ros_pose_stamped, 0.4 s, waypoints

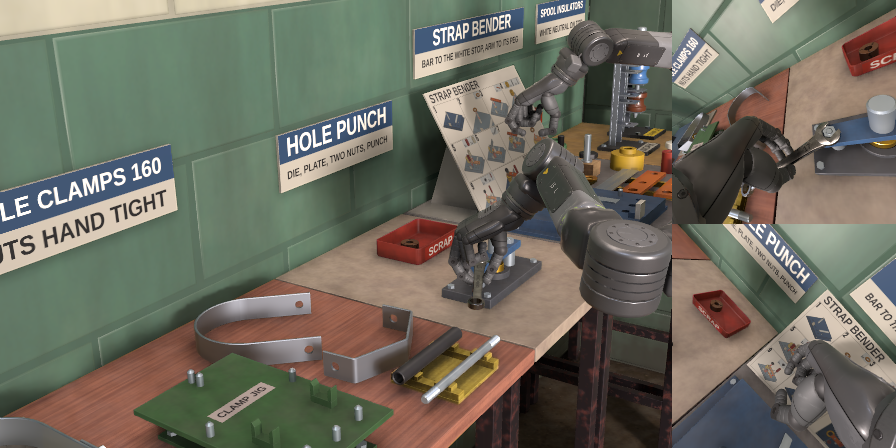R 530 -289 194, 0 0 -100, 100 0 0, 13, tips 17 27 106, 17 67 108, 6 44 74, -9 40 66, -21 39 59. L 534 183 69, 4 1 -100, -98 -19 -4, 11, tips 15 -32 124, 24 -58 125, 6 -59 125, -10 -43 56, -22 -42 51. Base. Camera 250 1432 606, 37 -87 -33, -92 -38 -4
right_pose: {position: {x: 0.5295, y: -0.2893, z: 0.1935}, orientation: {x: -0.708, y: -0.707, z: -0.001, w: 0.001}}
right_gripper: {position: 0.0129}
right_thumb: {thumb_x: 0.0170, thumb_y: 0.0274, thumb_z: 0.1065}
right_index: {index_x: 0.0172, index_y: 0.0669, index_z: 0.1082}
right_middle: {middle_x: 0.0063, middle_y: 0.0436, middle_z: 0.0738}
right_ring: {ring_x: -0.0094, ring_y: 0.0397, ring_z: 0.0655}
right_little: {little_x: -0.0208, little_y: 0.0394, little_z: 0.0593}
left_pose: {position: {x: 0.5335, y: 0.1832, z: 0.0695}, orientation: {x: -0.772, y: 0.635, z: -0.012, w: 0.013}}
left_gripper: {position: 0.0111}
left_thumb: {thumb_x: 0.0153, thumb_y: -0.0324, thumb_z: 0.1239}
left_index: {index_x: 0.0241, index_y: -0.0583, index_z: 0.1251}
left_middle: {middle_x: 0.0061, middle_y: -0.0585, middle_z: 0.1250}
left_ring: {ring_x: -0.0100, ring_y: -0.0432, ring_z: 0.0558}
left_little: {little_x: -0.0218, little_y: -0.0417, little_z: 0.0513}
base: {forward: 0.0000, left: 0.0000, turn_left: 0.000}

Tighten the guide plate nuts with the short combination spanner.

right_pose: {position: {x: 0.5297, y: -0.2892, z: 0.1935}, orientation: {x: -0.708, y: -0.707, z: -0.001, w: 0.001}}
right_gripper: {position: 0.0124}
right_thumb: {thumb_x: 0.0169, thumb_y: 0.0275, thumb_z: 0.1065}
right_index: {index_x: 0.0169, index_y: 0.0668, index_z: 0.1082}
right_middle: {middle_x: 0.0063, middle_y: 0.0436, middle_z: 0.0732}
right_ring: {ring_x: -0.0094, ring_y: 0.0397, ring_z: 0.0648}
right_little: {little_x: -0.0206, little_y: 0.0394, little_z: 0.0594}
left_pose: {position: {x: 0.5520, y: 0.1865, z: 0.0710}, orientation: {x: -0.706, y: 0.708, z: -0.011, w: 0.011}}
left_gripper: {position: 0.0000}
left_thumb: {thumb_x: 0.0180, thumb_y: -0.0569, thumb_z: 0.1146}
left_index: {index_x: 0.0215, index_y: -0.0476, index_z: 0.1210}
left_middle: {middle_x: 0.0051, middle_y: -0.0492, middle_z: 0.1204}
left_ring: {ring_x: -0.0101, ring_y: -0.0435, ring_z: 0.0556}
left_little: {little_x: -0.0211, little_y: -0.0408, little_z: 0.0521}
base: {forward: 0.0000, left: -0.0002, turn_left: 0.000}
